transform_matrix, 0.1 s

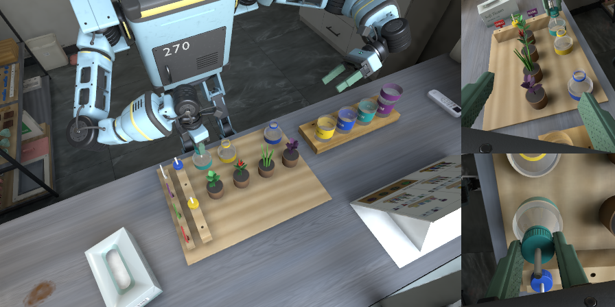R 393 -107 117, 0 0 -100, 99 17 0, 32. L 472 325 272, 0 -89 -47, -86 24 -45, 90. Base. Camera 960 -186 841, -56 18 -81, 40 91 -7
right matrix: -0.168 0.986 0.004 0.393 0.986 0.167 0.004 -0.107 0.003 0.005 -1.000 0.117; gripper: 0.032
left matrix: -0.510 -0.860 -0.003 0.472 -0.399 0.239 -0.885 0.325 0.762 -0.450 -0.465 0.272; gripper: 0.090
base: 0.000 0.000 0.000

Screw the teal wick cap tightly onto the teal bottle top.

right matrix: -0.167 0.986 -0.001 0.394 0.986 0.167 0.017 -0.107 0.017 0.002 -1.000 0.158; gripper: 0.028
left matrix: -0.509 -0.861 -0.004 0.472 -0.399 0.239 -0.885 0.325 0.763 -0.449 -0.465 0.271
